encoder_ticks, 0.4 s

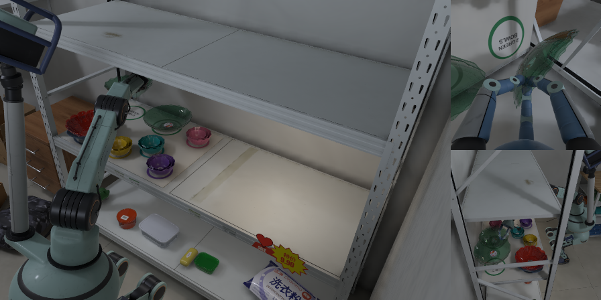R joints -28 46 45 33 32 -51, 721 462 191, 48 65 -59, 35 48 81, 0, tips 0 -11 145, 5 5 146, -5 5 146. Torso joints 23. Base. Camera -508 -818 1070, 70 42 -58, 53 -85 4
1732,2574,2559,2425,2410,1471,0,0,-11,145,5,5,146,-5,5,146,23,0,0,2048

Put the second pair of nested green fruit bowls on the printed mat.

1743,2621,2584,2580,2363,1297,23,0,11,132,-20,-11,123,22,-13,122,23,0,0,2048
